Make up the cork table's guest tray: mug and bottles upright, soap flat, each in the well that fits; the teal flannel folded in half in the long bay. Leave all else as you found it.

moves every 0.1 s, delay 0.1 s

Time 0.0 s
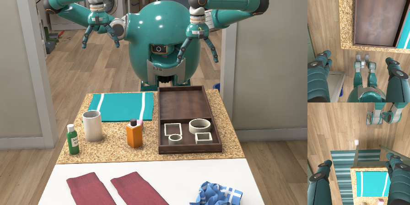C524 R433607643500600500600500503126t500425646i512574647m488574647e375567686 L535614603500600500400500498126t500575645i512426647m488426647e601567637

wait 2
R500500500500500499500
R500501499500501498500
R500502497500502497500
R501502496499503495500
R501502496499503494500
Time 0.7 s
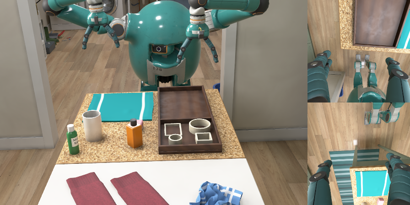C524 R434607643504600500600496501126t500425646i512574647m488574647e374568686 L535614603500600500400500498126t500575645i512426647m488426647e601567637

R502503495500503493500
R504504494500503492500
R507504493500502491500e494522491
R509504492501502490500e495526486
R514504490501501489500e497528481
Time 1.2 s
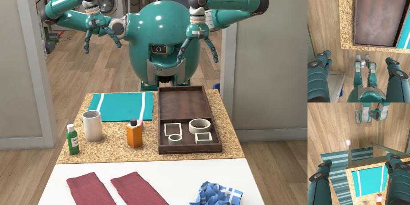C524 R436609640519598498598481496126t500425646i512574647m488574647e371578683 L535614603500600500400500498126t500575645i512426647m488426647e601567637

R517505490502500489500e500527478
R521505491502499490500e503525476
R525504491502498490500e507525472
R530502491503496491500e512523467
R535501493503495492500e516520463
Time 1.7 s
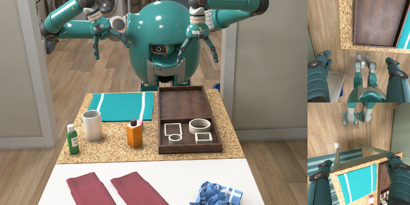C524 R448611634538592503592462497126t500425646i512574647m488574647e372592671 L535614603500600500400500498126t500575645i512426647m488426647e601567637

R539500496503494494500e520515462
R541498498503493495500e525510461
R544496501502491497500e530504460
R545497505502490499500e534498461
R545496509501490501500e536493464
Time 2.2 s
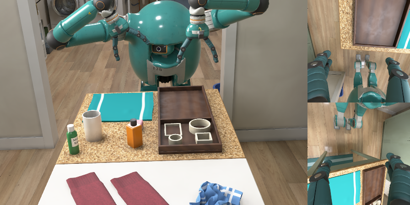C524 R471610633545588514589454507126t500425646i512574647m488574647e384599648 L535614603500600500400500498126t500575645i512426647m488426647e601567637

R545496513499490503500e540487466
R543497515498491504500e543483470
R541499518498491506500e544479474
R537500519497491507500e544475479
R533501520496492508500e542472484 Le500501500
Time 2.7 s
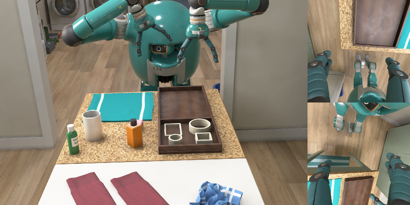C524 R495609641533592520589463525126t500425646i512574647m488574647e407591630 L535614603500600500400500498126t500575645i512426647m488426647e601567637

R529502520495493509500e540472489
R525504519494494509500e539473493
R521506517493495509500e536473497
R517506515493496508500e532475500
R514507513493496507500e528478502
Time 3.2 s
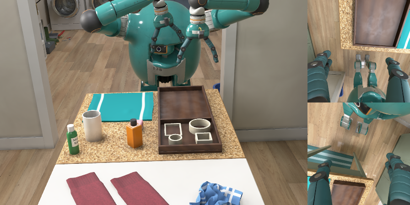C524 R509611651514598512590482539126t500425646i512574647m488574647e429576624 L535614603500600500400500498126t500575645i512426647m488426647e601567637

R511507511494497507500e526480504
R509505509494498506500e522481505
R507504507495499505500e517486504
R504504505496499504500e512490503
R502503503498499503500e508493503
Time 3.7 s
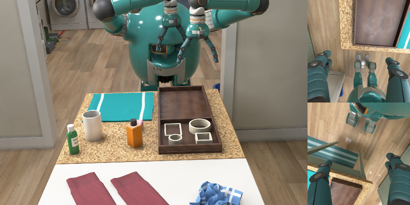C524 R514615656502600502590498544126t500425646i512574647m488574647e443565626 L535614603500600500400500498126t500575645i512426647m488426647e601567637

hold
R501500500499500500500
hold
hold
hold
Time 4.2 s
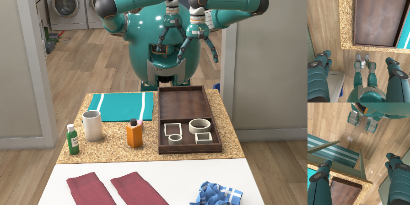C524 R514615657500600500590500544126t500425646i512574647m488574647e446563627 L535614603500600500400500498126t500575645i512426647m488426647e601567637

R500498500e502505497 L500497500e500503498
R500491501e505507494 L500489500e500505495
R500482501e507502495 L500481500499500500500e498502494
R500476500e506496497 L500475500e497497495
R500473500e506492499 L500473501e495494496
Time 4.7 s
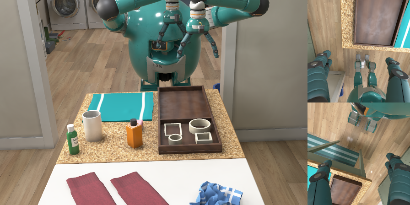C524 R514609657500600500590500544126t500425646i512574647m488574647e447564625 L535607603500600499400500498126t500575645i512426647m488426647e600568636

R500474500e505489501 L500474500e495491497
R500478500e504490501 L500479500e495491498
R500484500e503493500 L500485499e496494498
Re502499499 L500495499501500500500e497500498
R500500499 Le499503498
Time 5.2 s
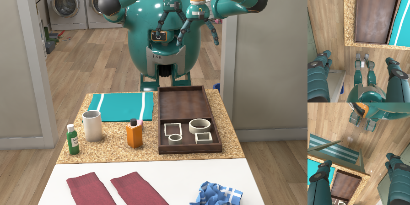C524 R514597657500600500590500544126t500425646i512574647m488574647e449560625 L535595603500600499400500498126t500575645i512426647m488426647e598564634

hold
hold
hold
hold
L500500500 B504500495
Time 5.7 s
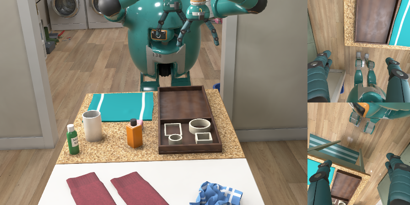C524 R514598657500600500590500544126t500425646i512574647m488574647e450560625 L535596603500600500400500498126t500575645i512426647m488426647e598565634

B514501483
B526501469
B537501456
B546501444
B552500435
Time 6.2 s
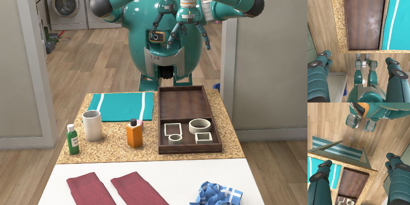C524 R507598644500600499594500534126t500425646i512574647m488574647e442560620 L522596588500600500400500509126t500575645i512426647m488426647e590565616

B557500430
B559500428
B559500427
B557500429
B553500435
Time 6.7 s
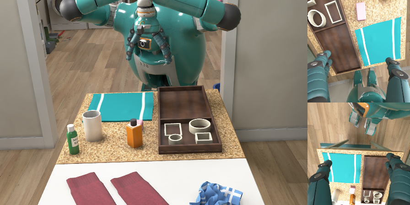C524 R483598614500600500600500508126t500425646i512574647m488574647e414560609 L483596557500600500406500535126t500575645i512426647m488426647e557565567

B545500444
B537500454
B527501466
B516501480
hold
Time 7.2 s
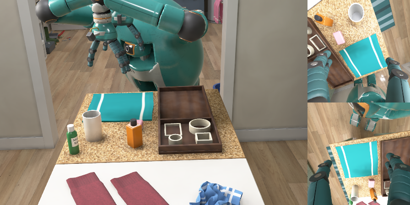C524 R463598599501600500599499490126t500425646i512574647m488574647e392560607 L452597542500600500414500552126t500575645i512426647m488426647e523565537

hold
hold
hold
hold
hold
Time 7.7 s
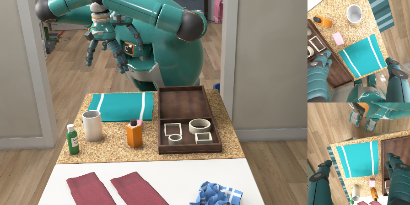C524 R463598599500600500599500490126t500425646i512574647m488574647e391560607 L452596542500600500414500552126t500575645i512426647m488426647e522565535

hold
R500500500t500501500i500499500m500499500e499498501 L503500498500499500500t500498500i500502500m500502500
R499500499t500510500i500490500m500490500e497493504 L507500495500498500500t500490500i500510500m500510500e509496499
R498502498t500512500i500488500m500488500e496492505 L512501490500497500500t500488500i500512500m500512500e517490501
R497503498t500511499i500489499m500489499e496493505 L517503486500496500500t500489500i500511500m500511500e523488502
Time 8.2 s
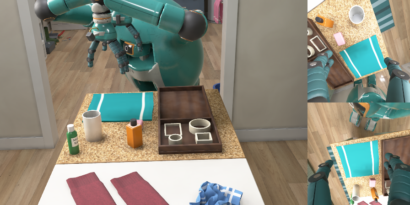C524 R462598599500600500599500490119t500431646i512567647m488567647e391559607 L454596541500600500413500550119t500569646i512433647m488433647e523564535

R497507498500499500500t500508499i500490499m500490499e493494506 L522506482500494500500t500492500i500511500m500511500e528490502
R496512498t500506500i500489500m500489500e492495507 L526511480500492500500t500494500i500511500m500511500e531491503
R495519497500499500500t500506500i500488500m500488500e492502504 L526517479500492500500t500495500i500511500m500511500e530497503
R496525497500498500500t500506500i500488500m500488500 L524522481500492500500t500494500i500511500m500511500
R497531497500497500500t500507500i500488500m500488500 L520527483500492500500t500493500i500511500m500511500
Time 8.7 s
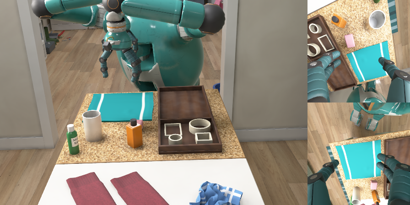C524 R460605598500600500600500492089t500444646i512550647m488550647e387557610 L466603530500600500408500539090t500557646i512449647m488449647e538560536

R497535498500497500500t500508500i500488500m500488500 L516531486500492500500t500492500i500504500m500504500
R497537498500497500500t500508500i500488500m500488500 L512532490500492500500t500492500i500504500m500504500
R498538499500497499500t500509500i500495500m500495500 L510533492499492500500t500491500i500503500m500503500
R499537499500497500500t500509500i500495500m500495500 L507533495500493500500t500500499
R499535499500498500500t500509500 L504531496500493500500t500490499i500511499m500511499
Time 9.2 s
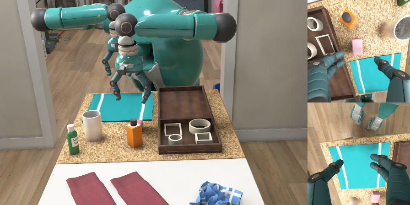C524 R459624597501600500600499497063t500455646i512535647m488535647e385569608 L474620524500600500403500524070t500545646i512458647m488458647e547567536

R499532500500498500500t500502500 L503528497500494500500t500498500i500501500m500501500
R499527500t500512498i500489498m500489498 L502523499500496500500t500495500i500503500m500503500
R499522500500499500500t500502500i500499500m500499500e499510500 L501519500t500501500i500496500m500496500
R499517500t500512498i500493499m500493499 L500515500
R500511500t500500501i500505501m500505501 L500511500
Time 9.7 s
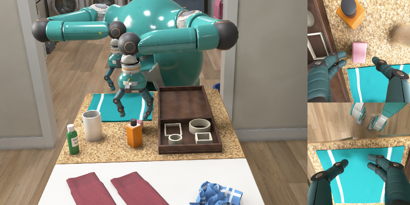C524 R459639597501600500600499500046t500466645i512529646m488529646e384579608 L475633523500600500401500517063t500541646i512462647m488462647e549573536

R500507500 L500506500
L500503500
hold
Rt500499500 Lt500499500
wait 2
L500503501t500495500i500505500m500505500
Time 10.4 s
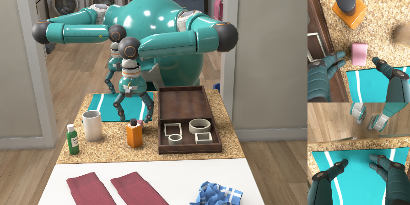C524 R459642597501600500600499500050t500466646i512533647m488533647e384581608 L475636523500600500401500517065t500542645i512460647m488460647e549574535

L500508501
L500513501t500495500i500505500m500505500
L500515501499500500500t500495500i500505500m500505500
L500512500t500495500i500505500m500505500
L500508500t500495500i500505500m500505500
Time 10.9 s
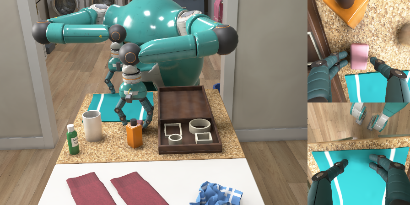C524 R459642597501600500600499500050t500466646i512533647m488533647e384581608 L475641523500600499401500517052t500535646i512466647m488466647e549576535

Lt500495500i500505500m500505500
Lt500495500i500505500m500505500
Lt500495500i500505500m500505500
Lt500501500i500501500m500501500
Lt500495499i500503499m500503499
Lt500489497i500507498m500507498
Lt500485496i500510498m500510498
hold
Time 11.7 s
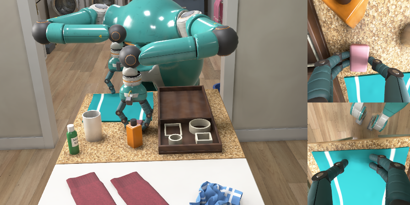C524 R459642597501600500600499500050t500466646i512533647m488533647e384581608 L475643523500600499401500517040t500529646i512472646m488472646e549577535

L500499500t500486496i500511497m500511497
L500494500
L502486499
L511478497500498500500
L523475495500496500500
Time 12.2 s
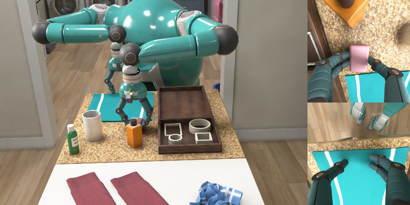C524 R459642597501600500600499500050t500466646i512533647m488533647e384581608 L475640523500600499401500517039t500528645i512472646m488472646e549576535

L536480492500495500500
L544489490501494500500
L546497490501494500500
L543503490500494500500
L534506492500495499500
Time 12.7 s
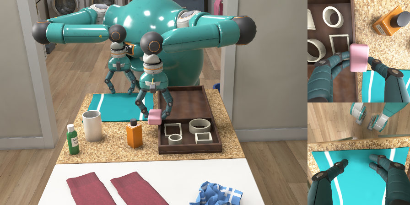C524 R459642597501600500600499500050t500466646i512533647m488533647e384581608 L494632518499600500400499507039t500528645i512472646m488472646e566571542

L525509494500496499500
L515510496
L506508498500499500500
L502505499
hold
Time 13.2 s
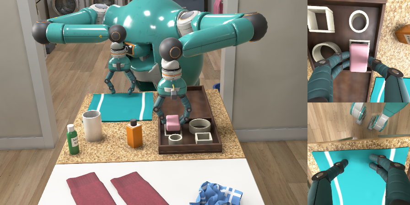C524 R459642597501600500600499500050t500466646i512533647m488533647e384581608 L506636515500600500400500501039t500528645i512472646m488472646e574570547

hold
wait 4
L499500500499500500500
L499502500497500500500
L499504500497500500500
L500505500
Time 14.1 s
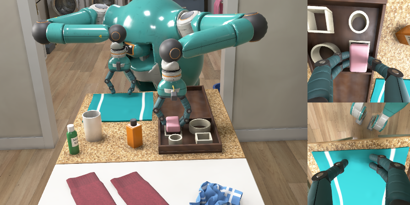C524 R459642597501600500600499500050t500466646i512533647m488533647e384581608 L506637515500600498400500501039t500528645i512472646m488472646e574570547

L499505500
L500506500
L500505500
L500503500
hold
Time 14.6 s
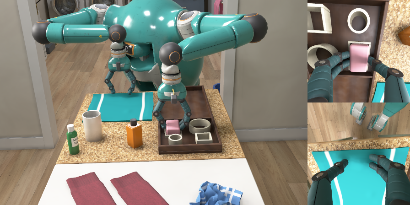C524 R459642597501600500600499500050t500466646i512533647m488533647e384581608 L506640515500600497400500501039t500528645i512472646m488472646e574571546

hold
Lt500490497i500508498m500508498
L500499500t500497499i500503499m500503499
Lt500501500i500499500m500499500
Lt500502500i500498500m500498500
Lt500503500i500497500m500497500
L500498500i500497500m500497500
L500492500t500502500
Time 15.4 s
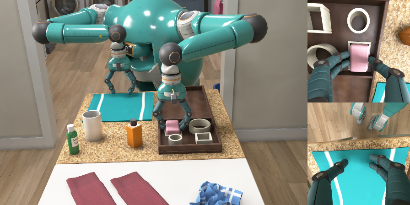C524 R459642597501600500600499500050t500466646i512533647m488533647e384581608 L506640515500600496400500501044t500531645i512470646m488470646e574571546

L499484500t500502500
L495472499499502500500e497490500
L487462496498504500500e490489496
L474463492498505500500
L463471489498507500500
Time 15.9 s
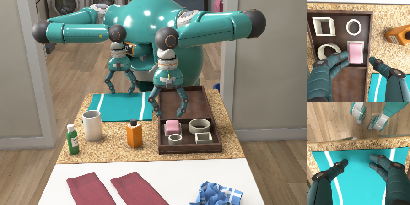C524 R459642597501600500600499500050t500466646i512533647m488533647e384581608 L502626514499600494400500505048t500533645i512468646m488468646e573567546

L454480485497508500500
L450489484497508500500
L448496484497509501500
L449500484496508501500
L449501484496508501500
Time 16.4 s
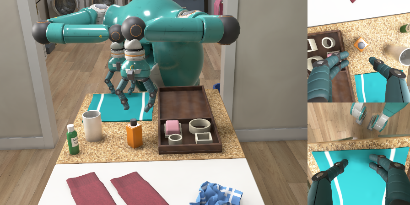C524 R459642597501600500600499500050t500466646i512533647m488533647e384581608 L476618506497599490402500520048t500533645i512468646m488468646e550569536

L449500484496508501500
L449500483496508501500e451499498
L449501484496508501500
L450501484496508502500
L453502485497508502500
